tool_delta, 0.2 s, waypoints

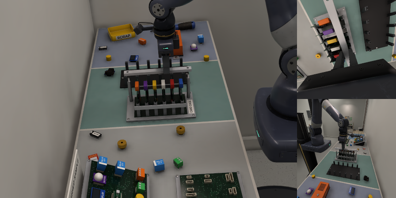R 7 732 1179, 0 100 1, -2 -1 100, 17. Base. Camera 865, -4 59 81, 100 7 0

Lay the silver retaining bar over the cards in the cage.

R498499506501499501483 B500500500
